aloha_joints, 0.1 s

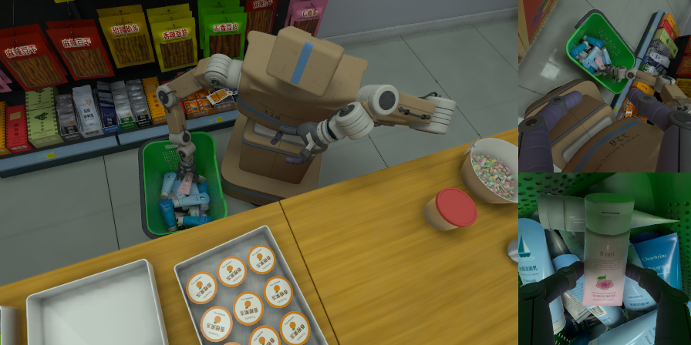R joints 14 51 -55 80 -11 -27 -16, 242 -408 90, 18 0 -98, 0 100 0, 42, tips 0 -30 146, 0 29 146. L joints 163 18 -93 89 -54 52 -95, 398 -8 821, 0 -57 -82, -34 -77 54, 52, tips 0 35 146, 0 -34 147. Torso joints 50. Camera 875 -59 1542, -47 0 -88, -22 97 12
[2.841, 0.307, -1.620, 1.548, -0.946, 0.909, -1.660, 0.41, 0.000, 0.035, 0.146, 0.000, -0.034, 0.147, 0.252, 0.886, -0.954, 1.402, -0.200, -0.478, -0.285, 0.34, 0.000, -0.030, 0.146, 0.000, 0.029, 0.146, 0.050]

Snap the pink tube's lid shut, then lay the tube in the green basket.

[2.843, 0.307, -1.619, 1.549, -0.947, 0.909, -1.660, 0.41, 0.000, 0.034, 0.146, 0.000, -0.034, 0.147, 0.252, 0.883, -0.954, 1.395, -0.201, -0.472, -0.286, 0.36, 0.000, -0.033, 0.146, 0.000, 0.032, 0.146, 0.050]
